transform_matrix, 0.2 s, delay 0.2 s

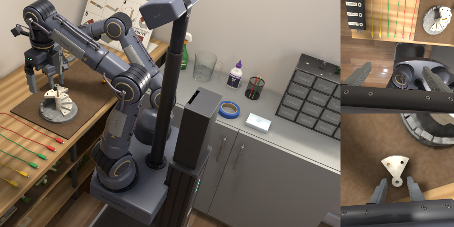R 564 -129 891, 0 0 -100, 28 96 0, 42. L 303 218 1246, 0 0 -100, 0 -100 0, 110. Base. Camera -359 936 1983, 24 -71 -66, -89 -43 14
right matrix: -0.960 0.279 -0.004 0.564 0.279 0.960 0.004 -0.129 0.005 0.003 -1.000 0.891; gripper: 0.042
left matrix: 1.000 -0.001 -0.002 0.303 -0.001 -1.000 0.001 0.218 -0.002 -0.001 -1.000 1.246; gripper: 0.110
base: 0.000 0.000 0.000

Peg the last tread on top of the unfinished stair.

right matrix: -0.960 0.279 -0.002 0.564 0.279 0.960 0.004 -0.128 0.003 0.003 -1.000 0.883; gripper: 0.002
left matrix: 1.000 -0.001 0.000 0.303 -0.001 -1.000 0.000 0.218 0.000 0.000 -1.000 1.246
